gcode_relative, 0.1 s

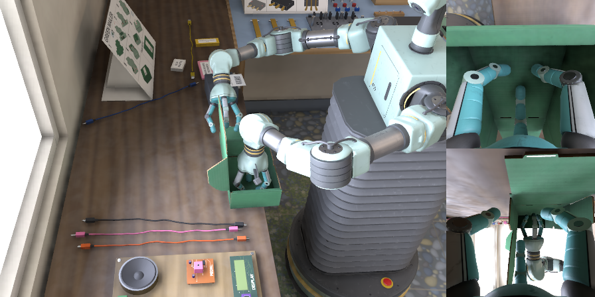R 572 -71 861, -4 81 -58, -87 26 42, 72, tips 0 -44 147, 38 22 147, -38 22 147. L 509 161 820, 0 0 -100, 85 53 0, 39, tips 0 28 146, 23 -14 146, -24 -14 146. Base. Camera 692 1113 1892, -7 -72 -69, -100 7 3

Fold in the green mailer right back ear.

T1 G91 G1 X-0.7 Y0.1 Z0.5
T2 G91 G1 X-0.8 Y-0.4 Z-0.8 A0.0 B0.0 C0.0 S39.4
